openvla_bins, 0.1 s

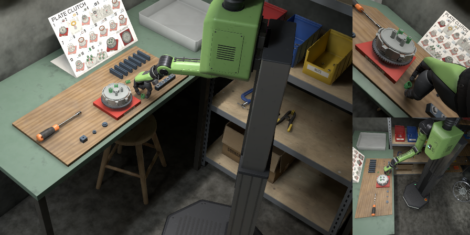R -149 -105 2185, -4 72 69, -87 -36 33, 16, tips 15 26 124, 15 69 126, 6 43 75, -10 41 66. Base. Camera 2317, 4 -73 -69

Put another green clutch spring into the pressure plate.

128 128 128 128 128 127 42 128 128 128 128 128 128 128 128 128 128 128 128 128 128 128
